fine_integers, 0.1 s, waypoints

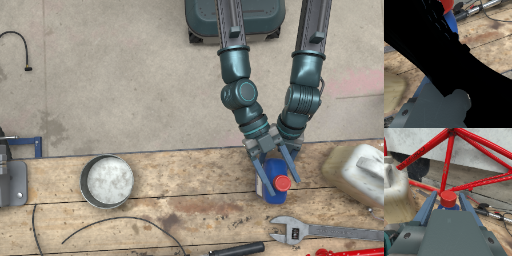R 939 -36 219, 89 41 -20, 42 -91 0, 56. L 901 -33 92, 65 -18 -74, -27 -96 0, 58. Camera 864 -246 1135, -8 0 -100, 6 100 0
93854,-3573,21950,-21953,-4829,-17877,5620,90097,-3292,9185,28175,-3846,10914,5757

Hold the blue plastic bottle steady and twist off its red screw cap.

93803,-3487,21896,-21900,-4915,-17876,1620,90110,-3316,9163,28164,-3847,10961,4770
